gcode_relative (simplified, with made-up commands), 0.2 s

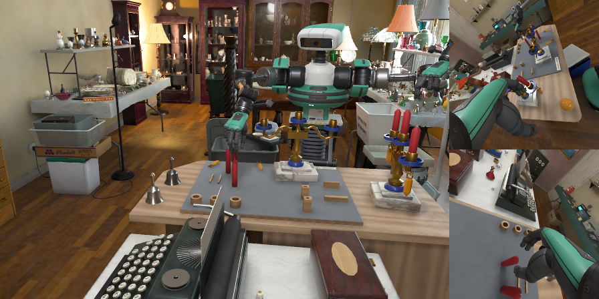R 701 -300 181, 0 0 -100, 95 -30 0, 43, tips 15 18 124, 24 76 125, 6 75 126, -10 40 66, -22 39 60. L 423 414 372, -2 3 -100, -53 85 4, 76, tips 15 -1 124, 24 -92 125, 6 -93 125, -10 -40 66, -21 -39 59. Base. Camera 1972 -55 609, -92 -22 -32, -23 97 0

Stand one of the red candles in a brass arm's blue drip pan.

T1 G91 G1 X5.6 Y-9.9 Z-19.6 A0.1 B0.2 C-1.0 S42.8
T2 G91 G1 X0.0 Y0.0 Z0.0 A0.0 B0.0 C0.0 S76.2
